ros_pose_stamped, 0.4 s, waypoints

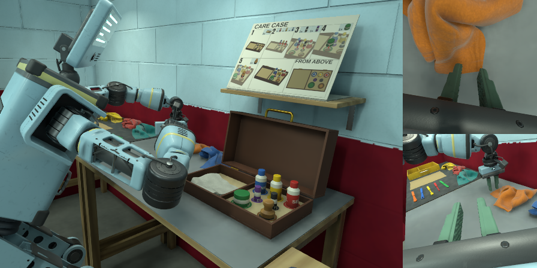R 469 -97 211, 36 92 -13, 93 -37 0, 24. L 694 206 37, 1 0 -100, -99 16 -1, 25. Base. Camera -90 -1109 477, 57 78 -25, 81 -58 3
right_pose: {position: {x: 0.4685, y: -0.0974, z: 0.2106}, orientation: {x: -0.622, y: -0.424, z: -0.544, w: 0.370}}
right_gripper: {position: 0.0237}
left_pose: {position: {x: 0.6944, y: 0.2061, z: 0.0366}, orientation: {x: -0.646, y: 0.763, z: -0.002, w: 0.004}}
left_gripper: {position: 0.0250}
base: {forward: 0.0000, left: 0.0000, turn_left: 0.000}

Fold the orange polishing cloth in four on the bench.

right_pose: {position: {x: 0.4686, y: -0.0974, z: 0.2107}, orientation: {x: -0.622, y: -0.424, z: -0.544, w: 0.370}}
left_pose: {position: {x: 0.6966, y: 0.2076, z: 0.0355}, orientation: {x: -0.695, y: 0.719, z: -0.002, w: 0.004}}
left_gripper: {position: 0.0330}
